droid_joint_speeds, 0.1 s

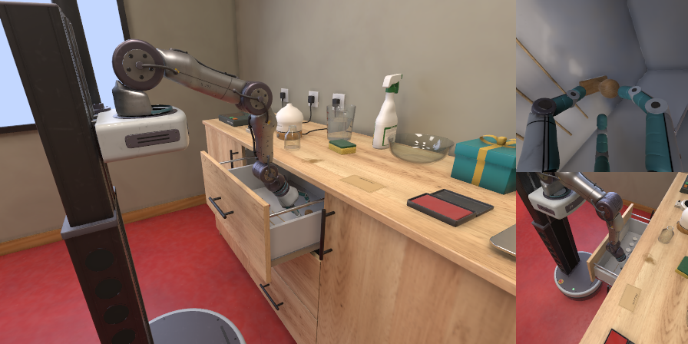R joints 1 102 79 -38 59, 514 -4 80, 61 -1 -79, 40 -86 32, 48, tips 0 -31 123, 26 15 123, -26 15 123. Torso joints 755. Camera 2 -706 570, 41 84 -36, 89 -46 -4

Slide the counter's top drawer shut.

[-0.19, -0.43, 1.07, -0.22, 0.24, 0.60, 0.000, 0.000, 0.000, 0.000, 0.000, 0.000, 0.000, 0.000, 0.000, 0.000]
